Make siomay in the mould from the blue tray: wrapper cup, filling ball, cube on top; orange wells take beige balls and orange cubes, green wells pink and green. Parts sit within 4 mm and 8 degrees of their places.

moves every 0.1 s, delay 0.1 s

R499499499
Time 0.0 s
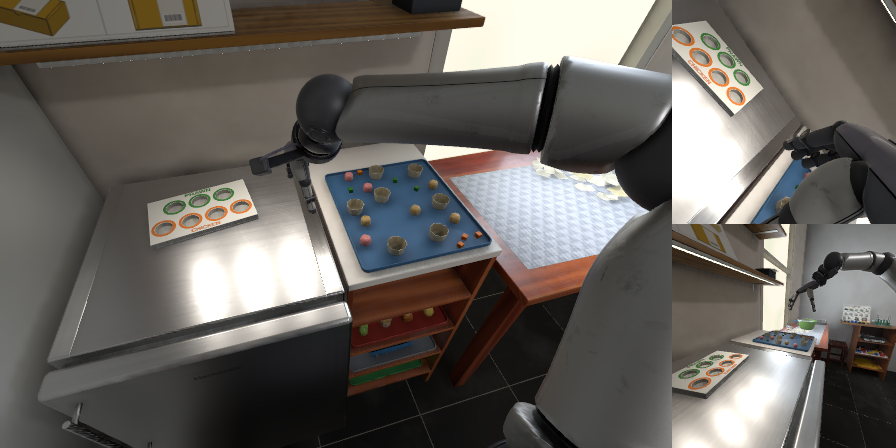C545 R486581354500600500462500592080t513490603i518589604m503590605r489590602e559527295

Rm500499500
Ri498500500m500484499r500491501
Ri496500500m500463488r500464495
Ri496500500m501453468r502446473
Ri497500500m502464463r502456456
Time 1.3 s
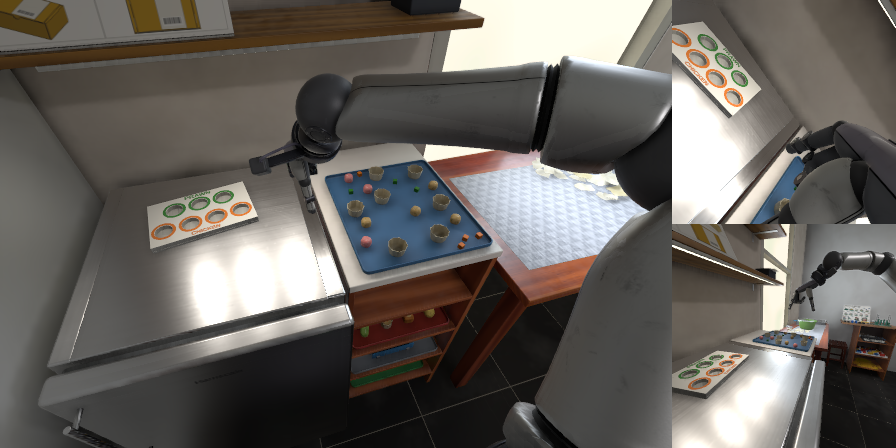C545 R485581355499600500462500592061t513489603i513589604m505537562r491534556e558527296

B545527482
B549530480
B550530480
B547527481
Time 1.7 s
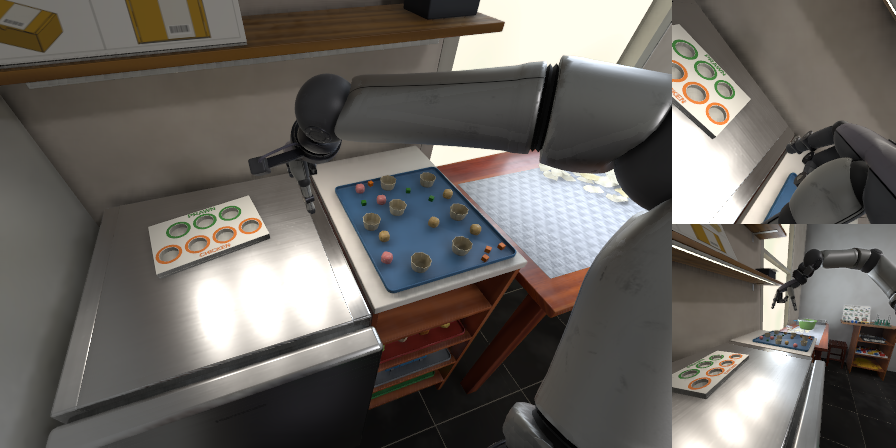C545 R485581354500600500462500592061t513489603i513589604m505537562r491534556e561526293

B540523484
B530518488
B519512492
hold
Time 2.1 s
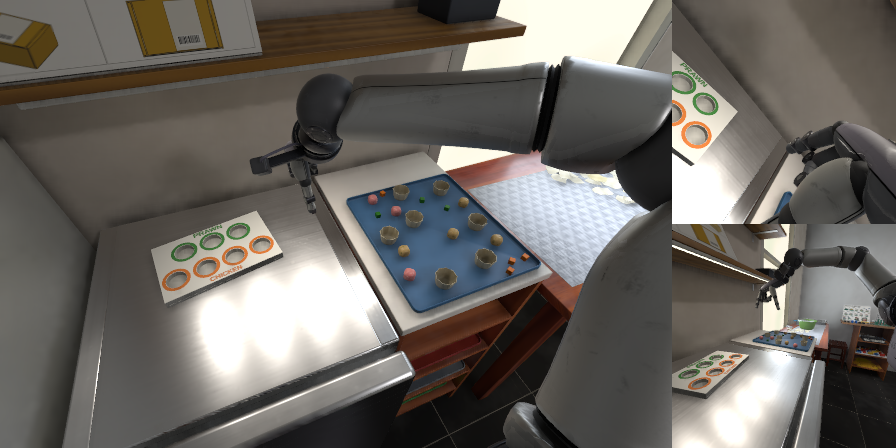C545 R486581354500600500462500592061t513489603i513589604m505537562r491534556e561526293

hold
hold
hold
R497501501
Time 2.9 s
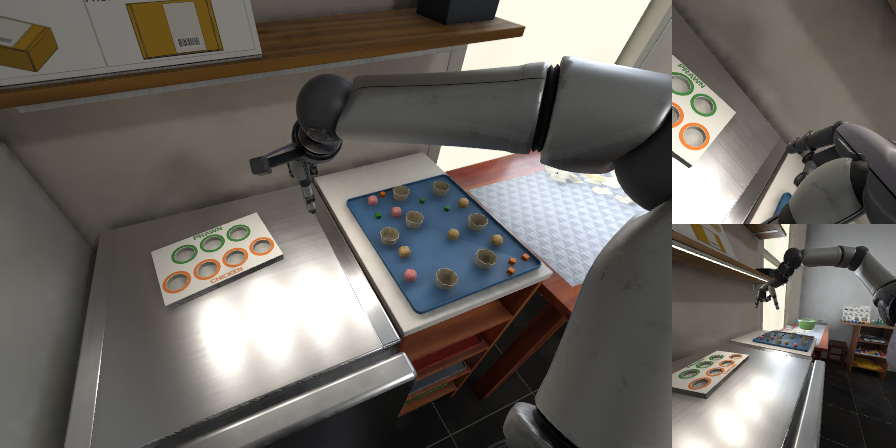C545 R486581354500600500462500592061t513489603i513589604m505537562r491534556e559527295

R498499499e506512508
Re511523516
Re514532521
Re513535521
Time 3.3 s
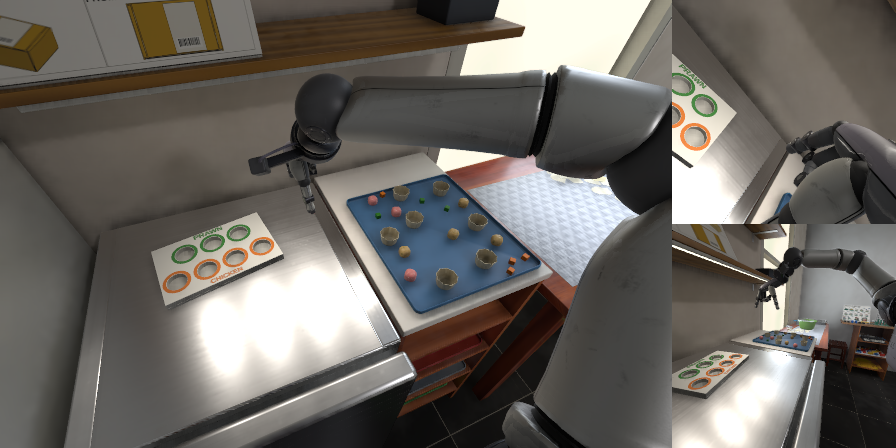C545 R485581354500600500462500592061t513489603i513589604m505537562r491534556e561529297

Re511536520
Re508536519
Re506536518
Re503535517
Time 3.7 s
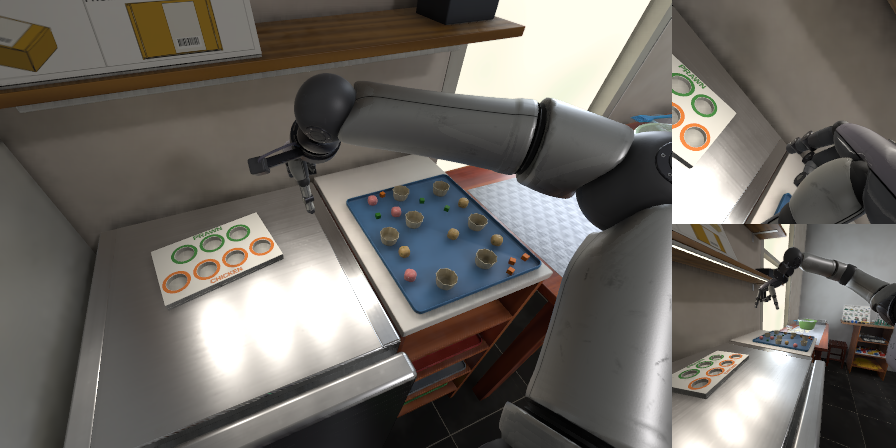C545 R485581354500600500462500592061t513489603i513589604m505537562r491534556e565543305

Re502534515
Re500534514
Re498534513
Re497534512
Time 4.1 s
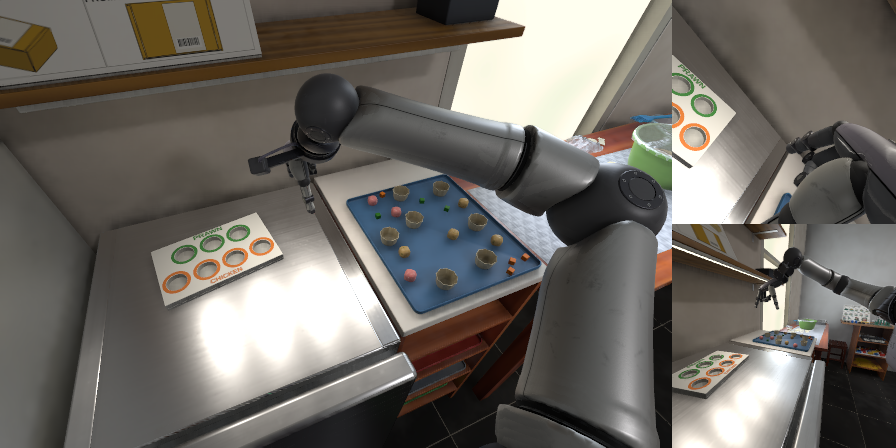C545 R485581354500600500462500592061t513489603i513589604m505537562r491534556e565554310

Re495528510
hold
hold
hold
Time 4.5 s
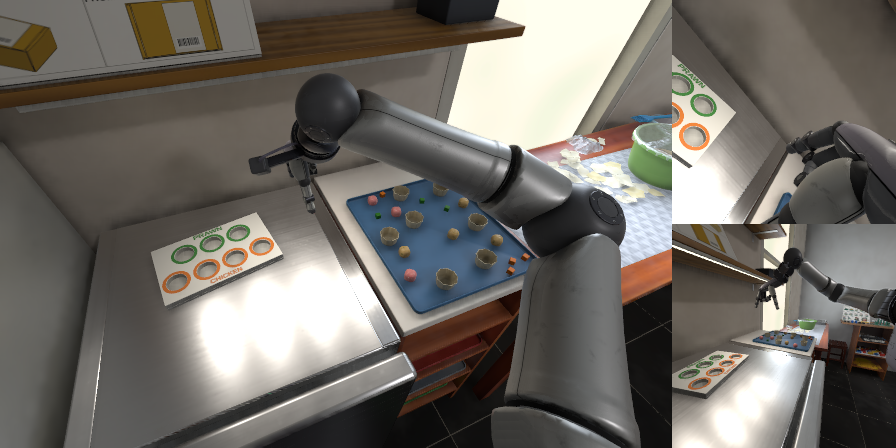C545 R485581354500600500462500592061t513489603i513589604m505537562r491534556e564560312

hold
hold
R507506503500499500500t500502500i500499500
R516513507500498500500t500505501i500496501
R527523512500493500500t500506501i500495501
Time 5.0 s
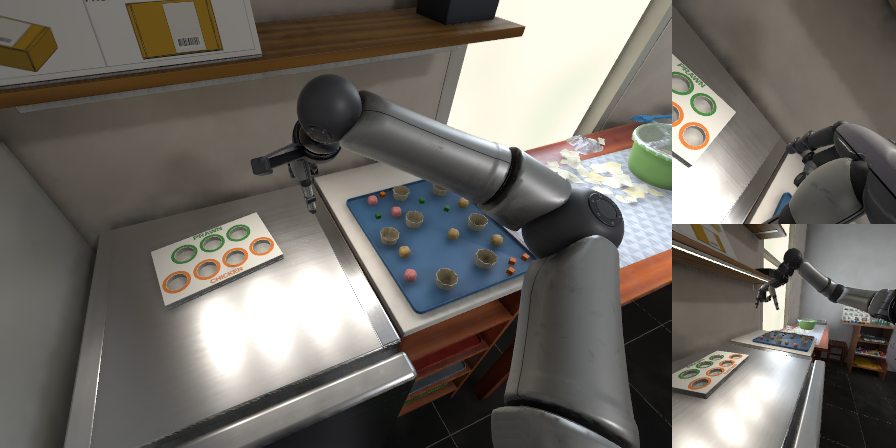C545 R486582355500600500461500592059t513491604i513588604m505537562r491534556e564561312

R536530516500487500500t500504501
R541535519500482500500e535523481
R543537520500479500500
R545538521501477500500
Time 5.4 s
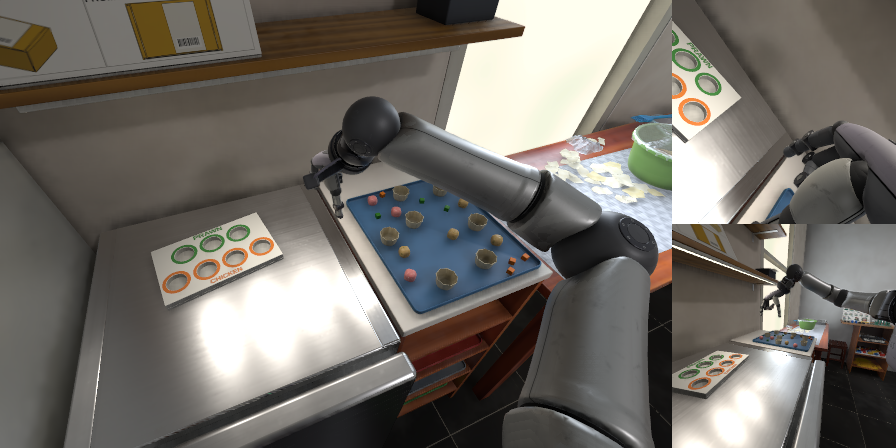C545 R499593361500600499446501584052t513495605i513583605m505537562r491534556e575568306

R545538522501477500500
R546539522501477500500
R545539522501477500500
R545540521501478500500
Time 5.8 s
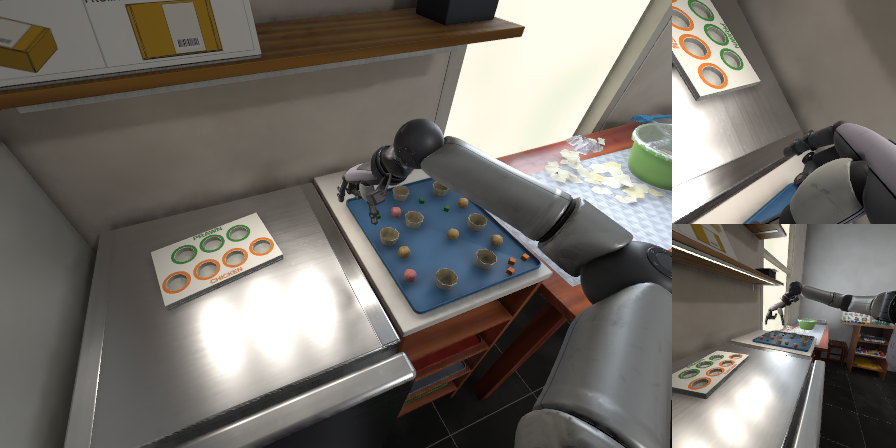C545 R514606368500600499426500568052t513496605i513583605m505537562r491534556e582573301

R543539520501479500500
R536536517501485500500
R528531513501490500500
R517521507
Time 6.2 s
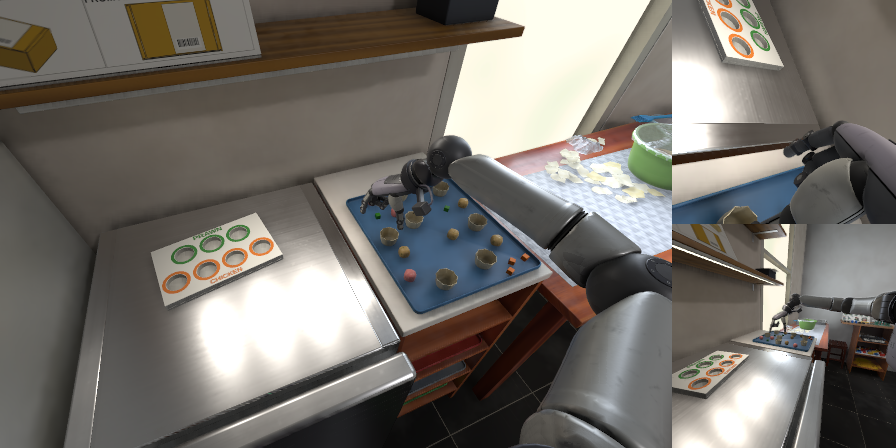C545 R525617374499600500416500554052t513496605i513583605m505537562r491534556e583575300

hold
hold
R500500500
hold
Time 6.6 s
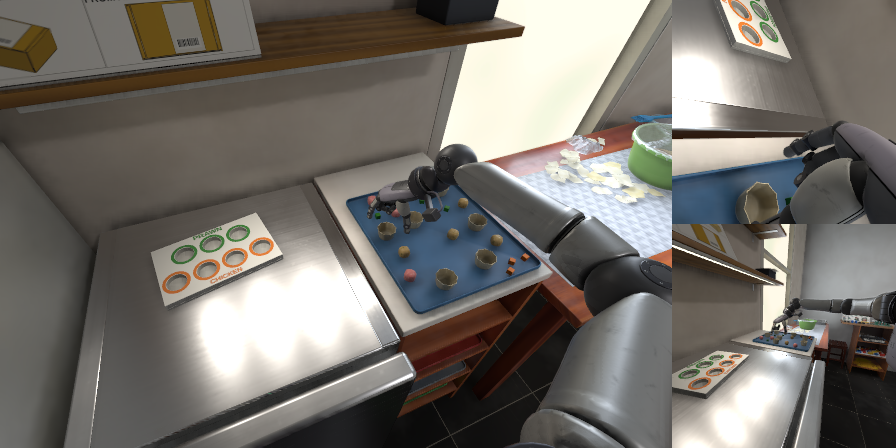C545 R528621375500600500414499551052t513496605i513583605m505537562r491534556e583576300

hold
R499502511e491505508
R499505522e482507517
R499508532
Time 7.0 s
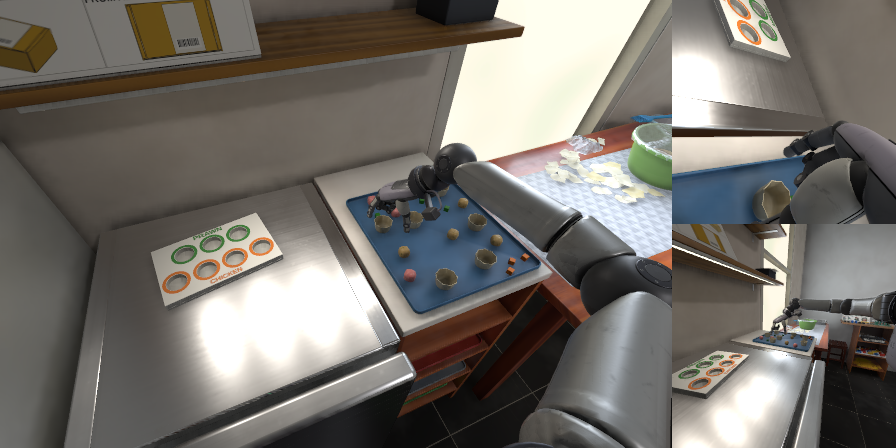C545 R528622378500600500414500551052t513496605i513583605m505537562r491534556e581578302

R499508534
R499506524
R499502513
hold
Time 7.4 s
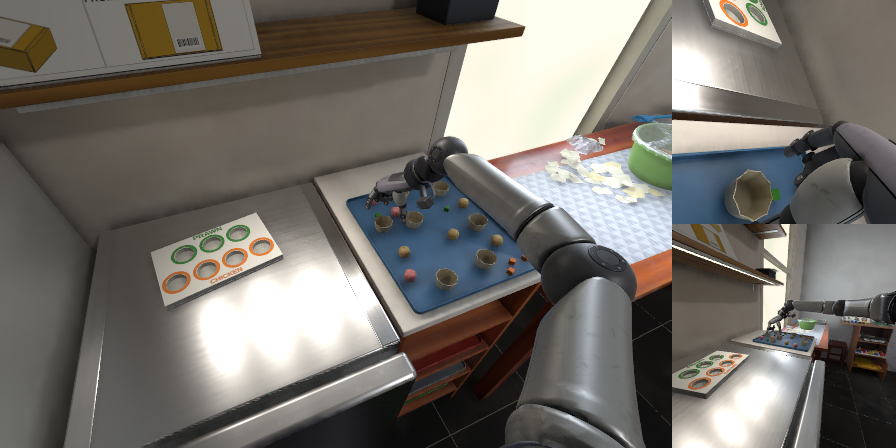C545 R528624386500600500414500551052t513496605i513583605m505537562r491534556e575579306

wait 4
R499499499
R499499498
R498498498
hold
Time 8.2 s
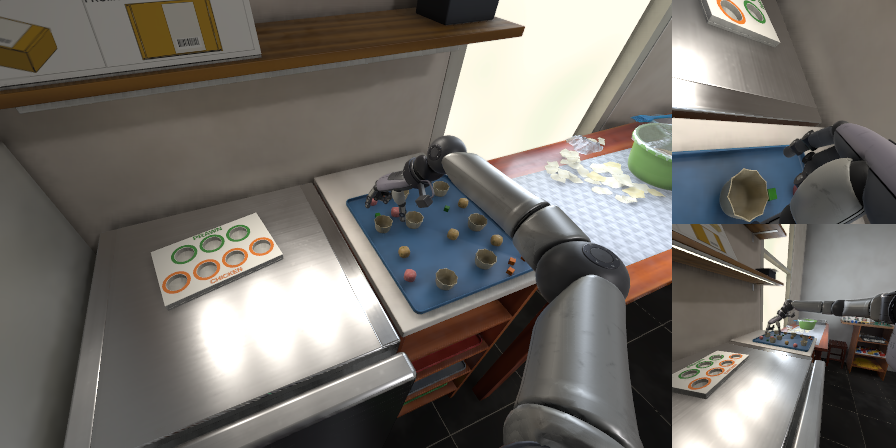C545 R528624387500600500414500551052t513496605i513583605m505537562r491534556e574579308

hold
hold
R500508498t500504500i500494500
R501517497t500512500i500487500
R501523497i500487500
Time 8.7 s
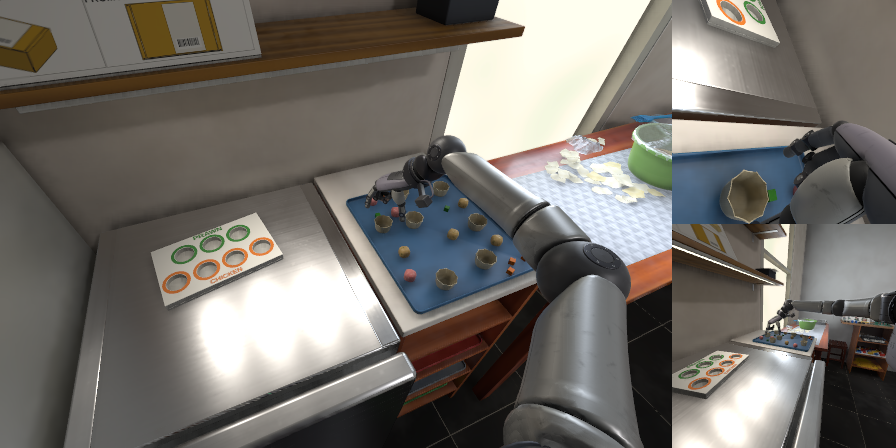C545 R528624387500600500414500551050t513496605i513582605m505537562r491534556e574579308

R500523498t500509500i500494500
R499516499t500503500i500497500
Rt500500499i500498500
Rt500501500i500495500m500500498r500500498
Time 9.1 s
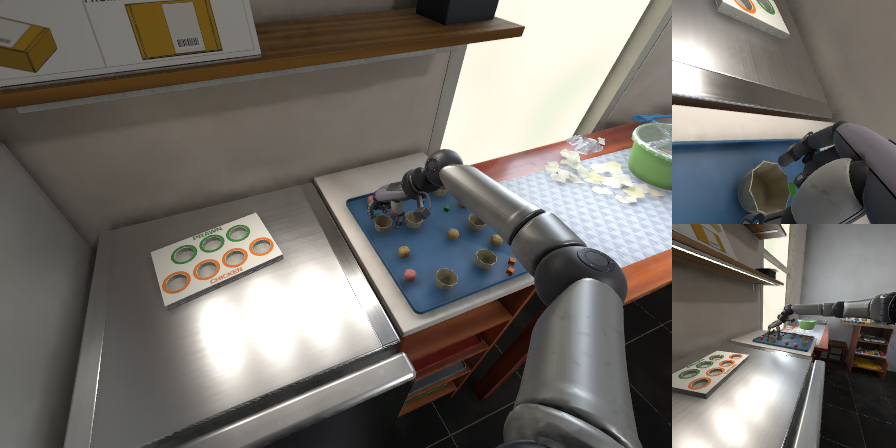C545 R528632387500600500414500551033t513508605i513570605m505537562r491534556e574581307

R500500499t500499500i500498500m501500500r500500499
Rt500502500i500501500m500500501
Rm500500501r500500501
hold
hold
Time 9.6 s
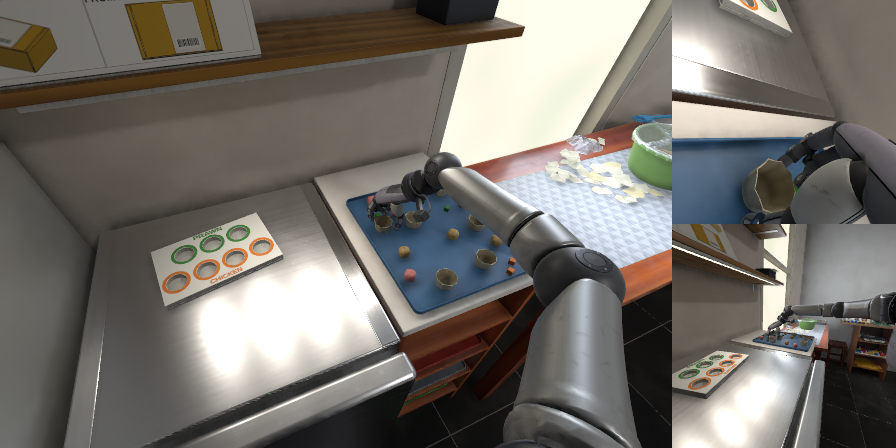C545 R528632387500600500414500551031t513509604i513569605m505537563r491534556e574581307

Rt500505500i500495500
hold
Rt500505500i500495500
Rt500504500i500496500
Rt499500500i500499500
Rt500503500i500497500m500500499r500500499
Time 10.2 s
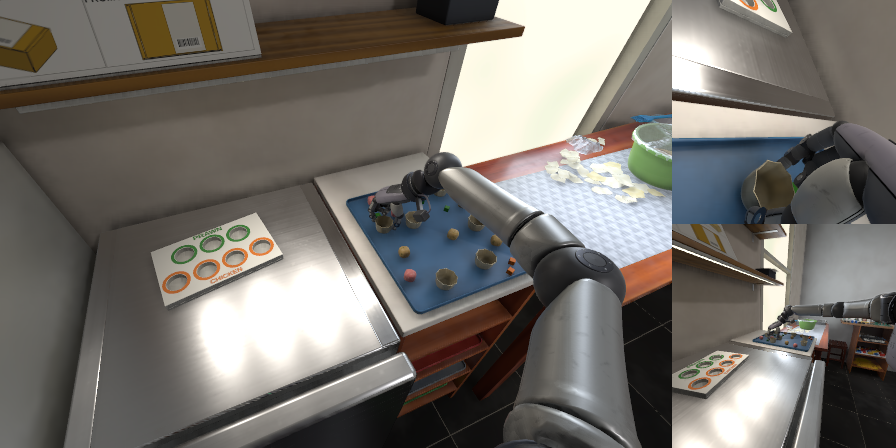C545 R528632387500600500414500551024t513514604i513564605m505537563r491534556e574581307

Rm500500497r500500498
Rt500504500i500496500r500500497
Rt500504499m500500497
Ri500496499r500501498
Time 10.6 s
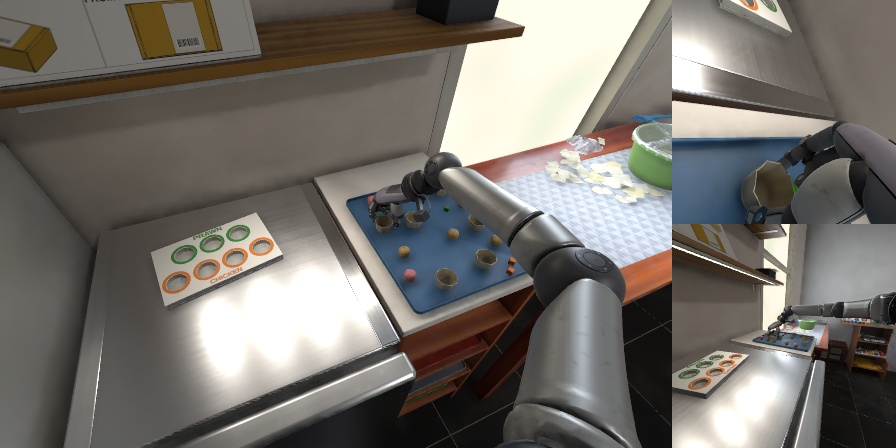C545 R528632387500600500414500551023t513514605i513564606m505537560r491534554e574581307

hold
hold
hold
R498487499
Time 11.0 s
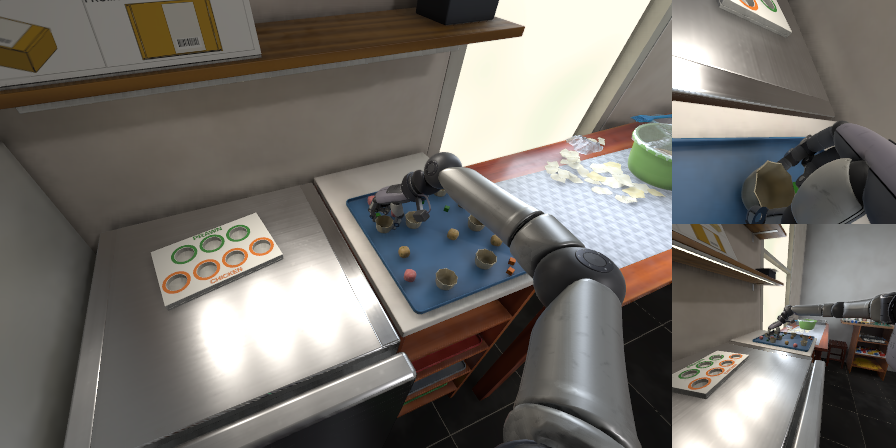C545 R528632387500600500414500551023t513514604i513563605m505537558r491535552e574581307

R495475497
R481466492
R465465485e500491501
R449473479e496494504
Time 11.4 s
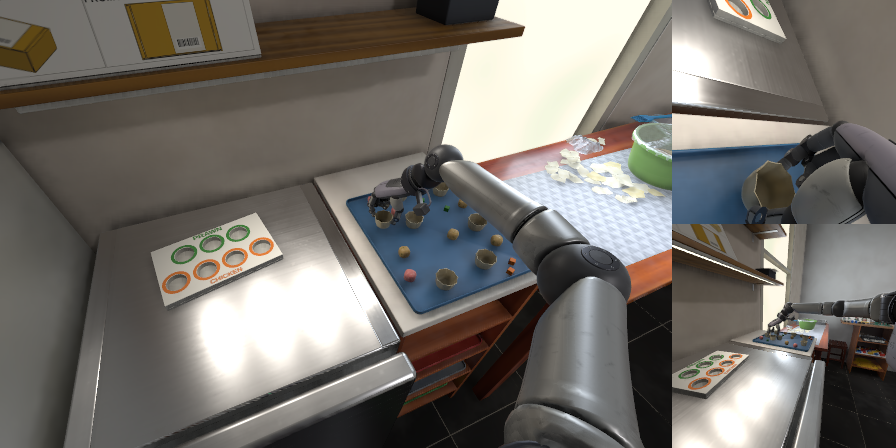C545 R525625386500600500414500551023t513514604i513563605m505537558r491535552e574578307

R439483476500499500500e491497507
R433492473e487498509
R431496472500499500500e483497511
R431498472500499500500e478499513
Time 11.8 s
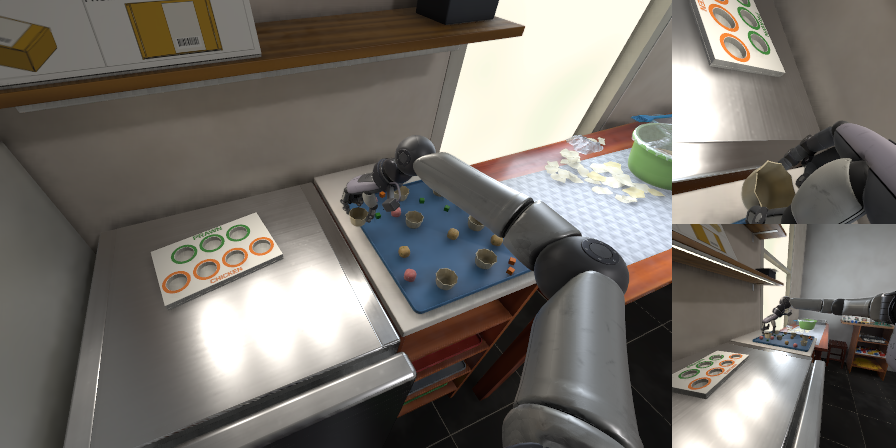C545 R506620378500600500414500551023t513514604i513563605m505537558r491535552e571577309

R431499472500499500500
R430499472
R430499472500499500500
R430499471e462498515
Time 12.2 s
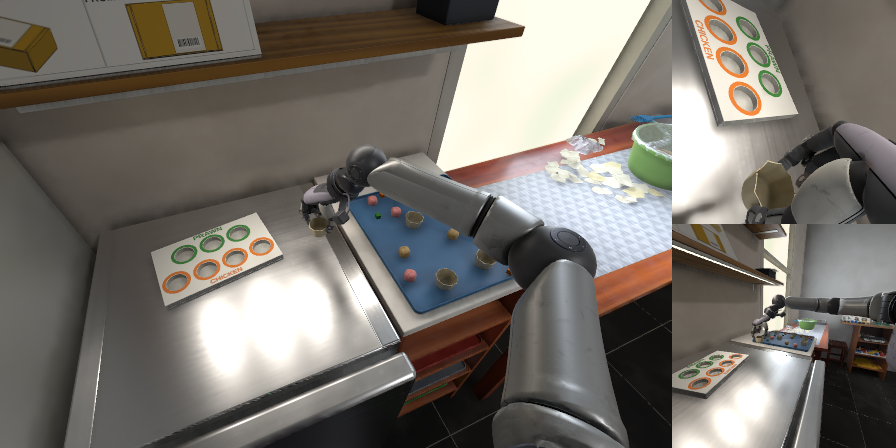C545 R487620371500600500413500550023t513514604i513563605m505537558r491535552e565577313

R430500471500499501500e459500514
R431499471500499501500e455499513
R431499472e451500511
R431499472500499500500e449499508
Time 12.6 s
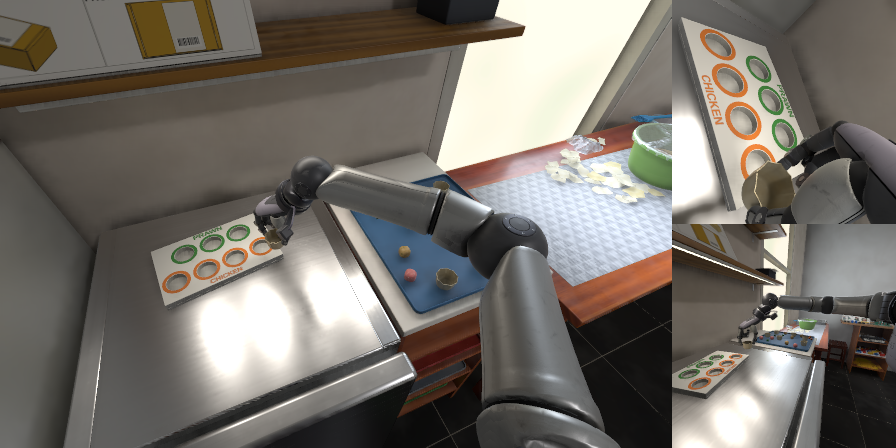C545 R465620362500600500413500549023t513514604i513563605m505537558r491535552e552576318

R430500471e446499505
R430500471501499500500e442499502
R431500472501499500500
R432502472
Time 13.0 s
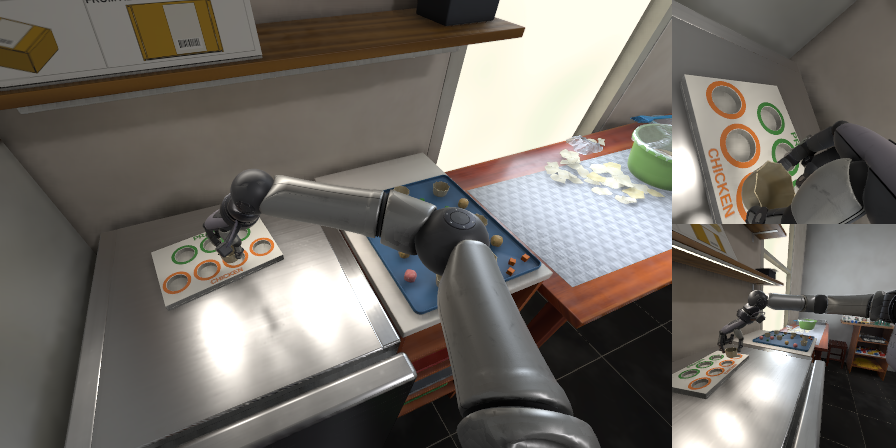C545 R443620354500600499412500548023t513514604i513563605m505537558r491535552e535576320

R437505474500499501500
R450511479e453505490
R467515486e468508492
R482513492e481509495
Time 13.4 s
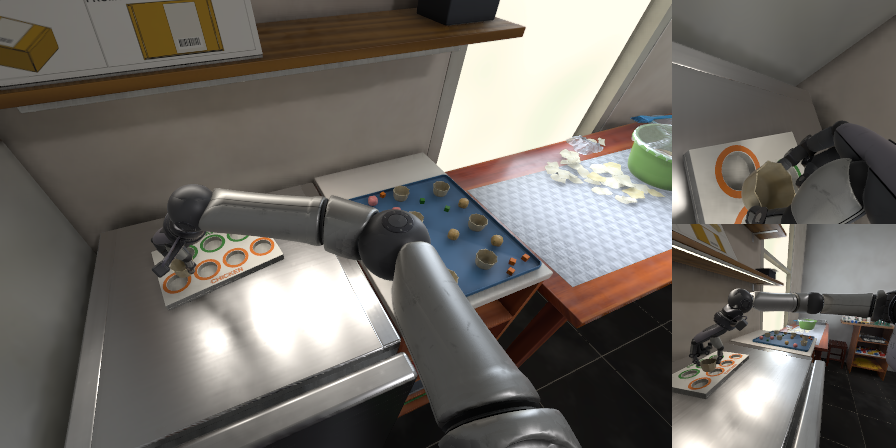C545 R422622345500600500412500547023t513514604i513563605m505537558r491535552e514576317

hold
hold
R500500498501500500500
hold
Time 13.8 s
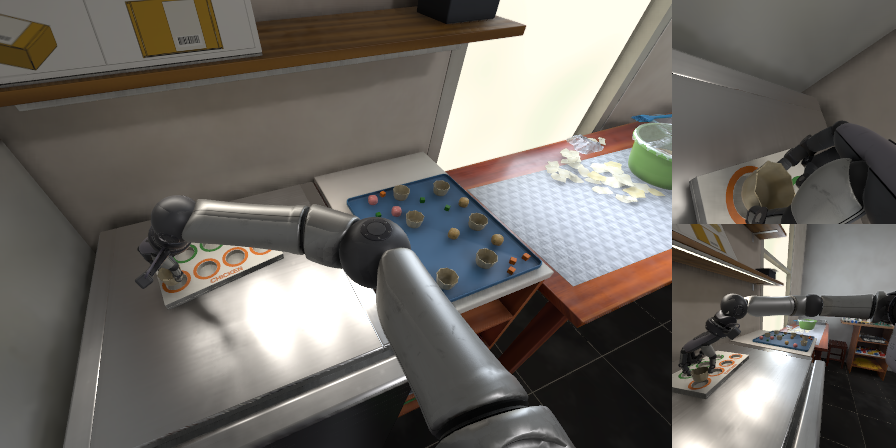C545 R418624344500600500412500547023t513514604i513563605m505537558r491535552e512577316

hold
hold
hold
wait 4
R500506501
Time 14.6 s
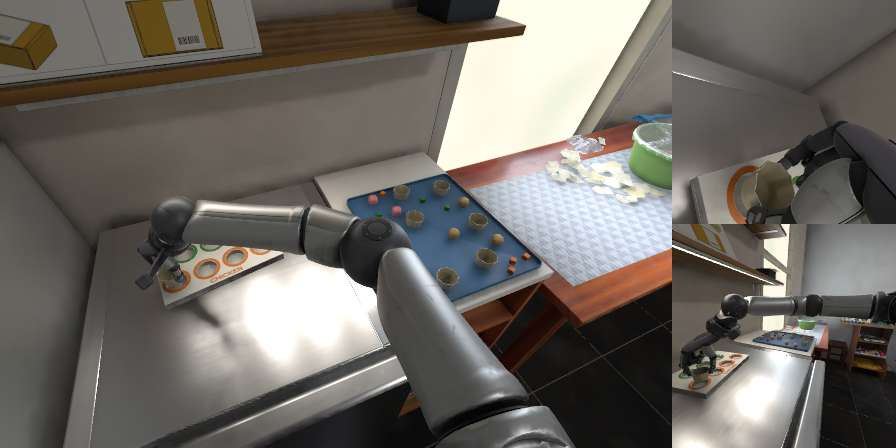C545 R419625344500600500412500547023t513514604i513563605m505537558r491535552e512577316

R499513503
R499518504
R498517504
R499512502
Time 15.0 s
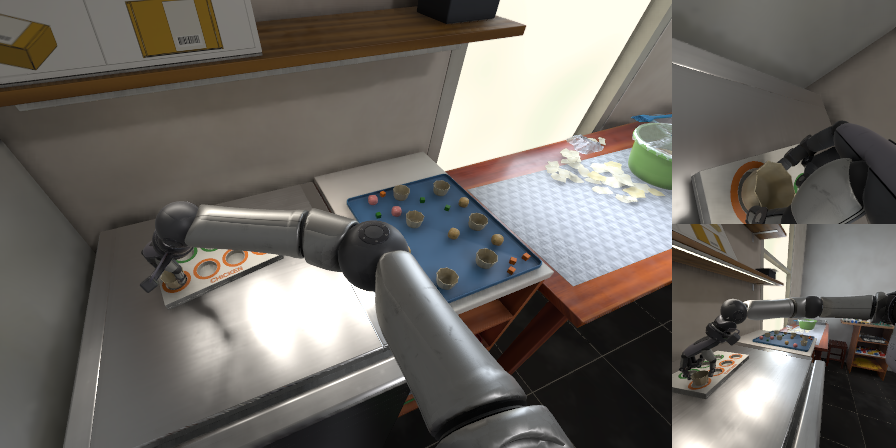C545 R418629345500600500412500547023t513514604i513563605m505537558r491535552e512578316

hold
hold
hold
hold
R499500499t500502500i500498500
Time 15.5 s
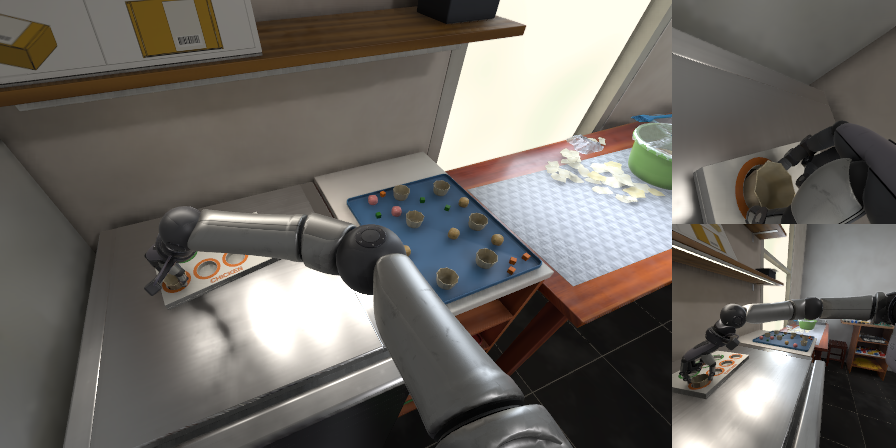C545 R418631346500600500412500547023t513514604i513563605m505537558r491535552e511580316

Rt500499500i500499500
Rt500498500i500502500
R500498499t500497500i500503500
R503488500t500496500i500504500
R508477503500501500500t500493500i500508500m500500501r500500501
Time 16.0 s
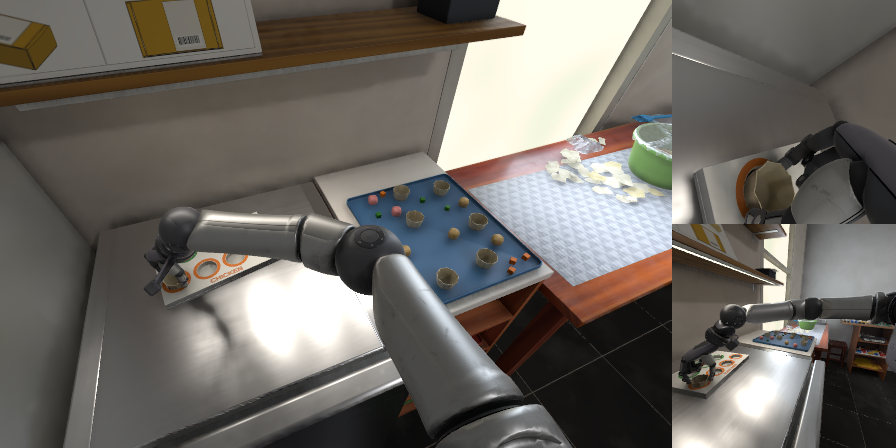C545 R418631346500600500412500547026t512512604i512565605m505537558r491535552e511580316

R522473511499506500500t500485500i500516500m500500502r500499502e520488507
R538476520498511501500t500486500i500515500m500500503r500499503e534490510
R552483528497516502500e547495510
R560490532497518502500m500500502e551495509
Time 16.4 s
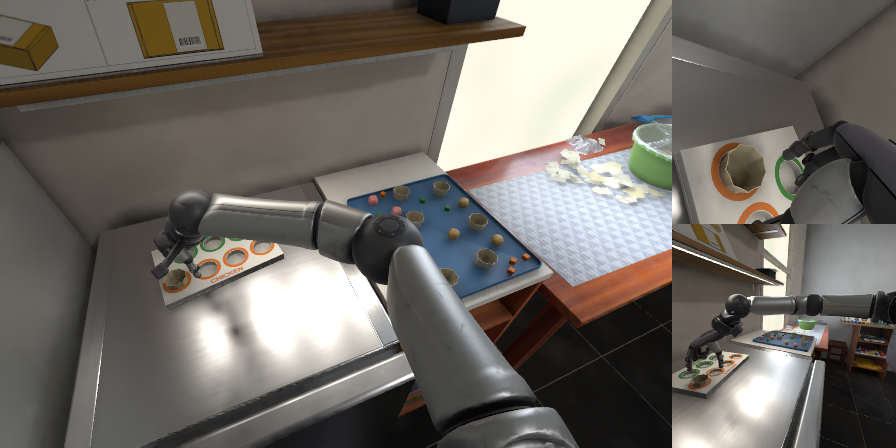C545 R428623351499600499417500555050t512497604i512582605m505537561r491534554e520576319

R564495533497520502500r500500501e552497506
R564497533497520502500e550499503
R564498533497520503500e549501500
R564498534497520503500e547501497
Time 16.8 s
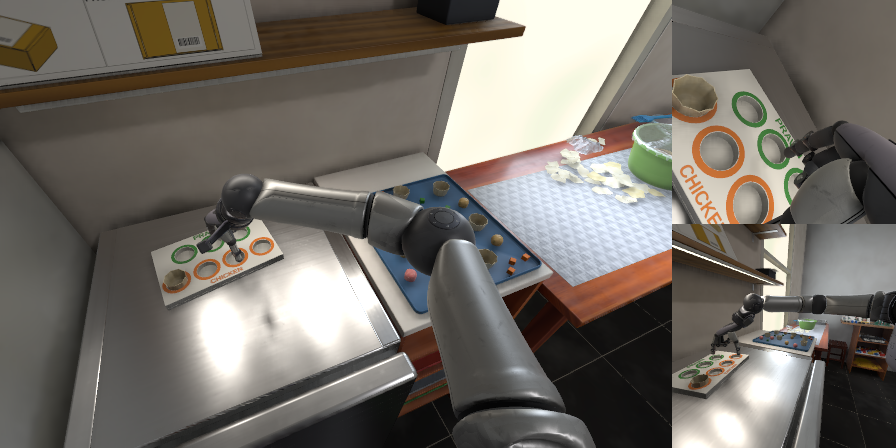C545 R445622361496600496429500570052t512495604i512583605m505537562r491534555e533576320

R565499534498520503500
R565498533498520503500
R565498533498521503500
R564498533498521503500e535499491
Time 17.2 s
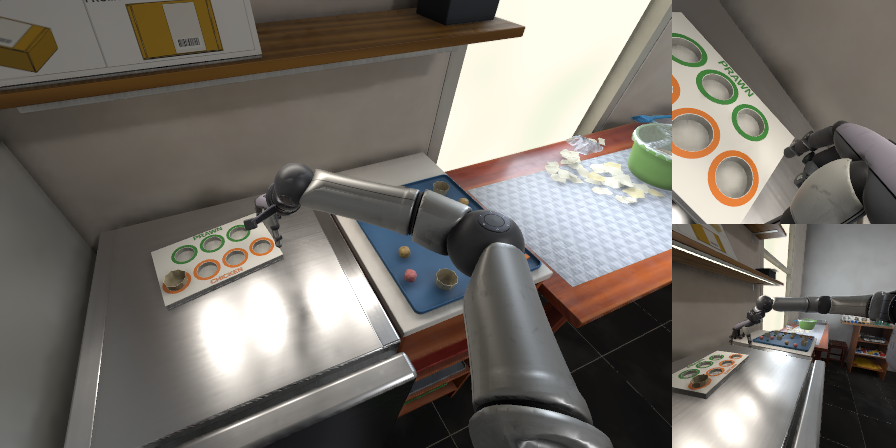C545 R469622373490599495449500586052t512495604i512583605m505537562r491534555e550576318

R564498533498521503500e532502490
R564499533498520503500e529503490
R564498533499520503500e526502490
R565499533499520503500e523500491
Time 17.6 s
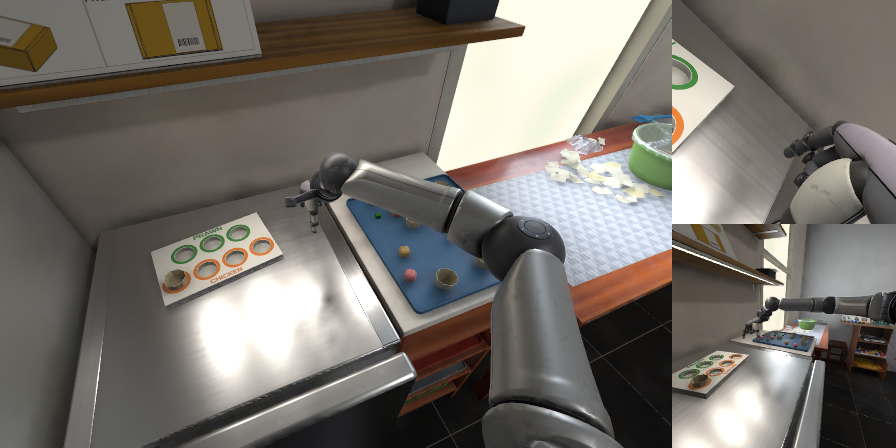C545 R489622384486599495469500595052t512495604i512583605m505537562r491534555e560576315

R565498533500521503500e519500492
R565498534500521504500e516500493
R564498533500521504500e513501493
R564499533500520504500e509502495
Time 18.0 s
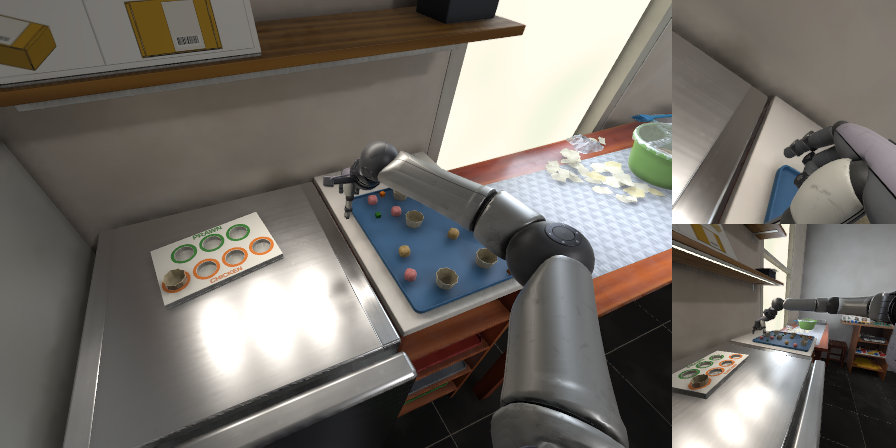C545 R510621395481598498492500600052t512495604i512583605m505537562r491534555e566576312

R565499533500520503500e504503498
R564499533500520503500
R563500532501520503500
R561501531501519503500
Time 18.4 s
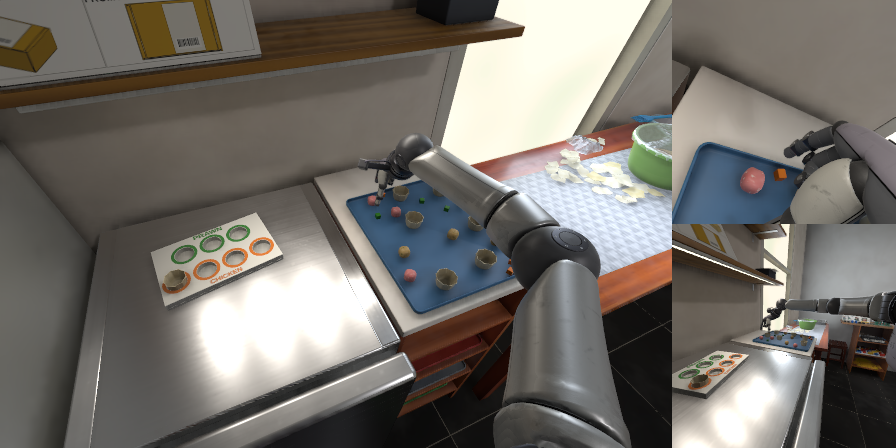C545 R528622405477597502511501599052t512495604i512583605m505537562r491534555e567577312

R553503526501514502500
R542506521501509501500
R525505513
R513503506
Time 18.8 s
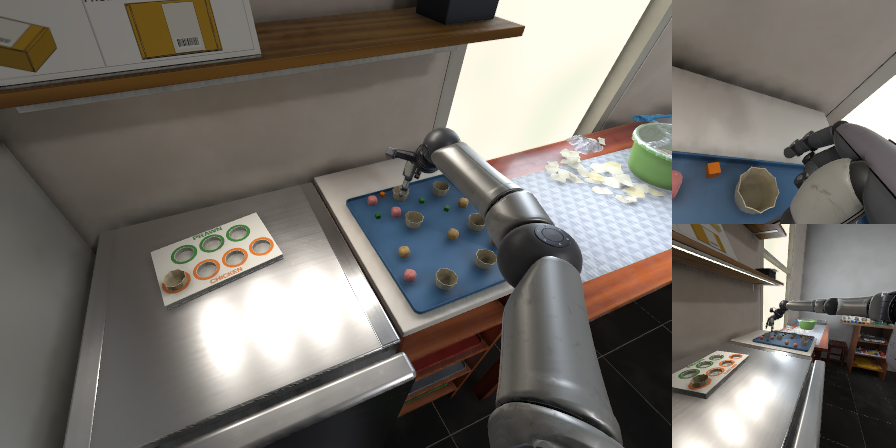C545 R545624414475597506526501596052t512495604i512583605m505537562r491534555e561578314

R504500502501501500500
R501499499
hold
hold
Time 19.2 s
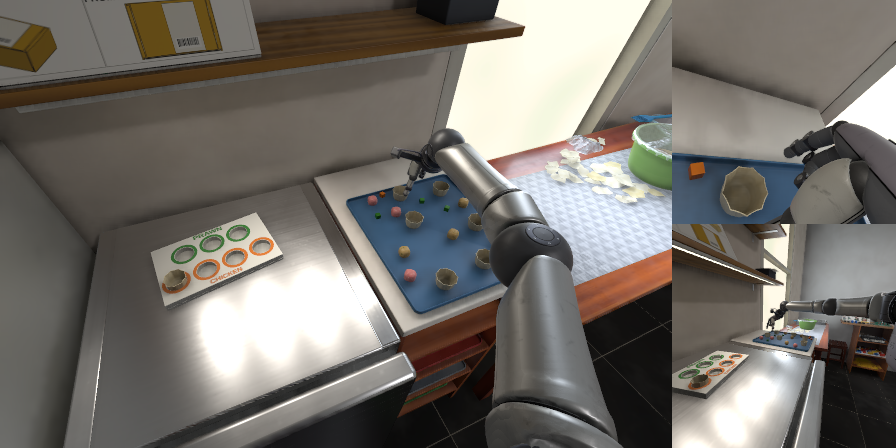C545 R546624415475597507527500596052t512495604i512583605m505537562r491534555e561578314

R495510500t500506500i500495500
R491520501t500513500i500487500
R490525501t500513500i500488500
R492521501t500512500i500488500
